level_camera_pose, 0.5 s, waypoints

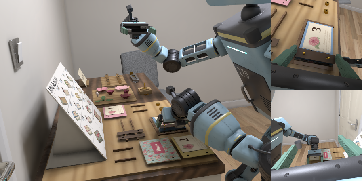R 12 100 1152, 23 9 -97, -97 -9 -24, 110. L 112 438 976, -13 65 74, 99 1 16, 101. Base. Camera 482, -2 29 96, 100 7 0
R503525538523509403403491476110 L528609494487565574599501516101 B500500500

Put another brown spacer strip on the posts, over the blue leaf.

L528611494487565574599501516094
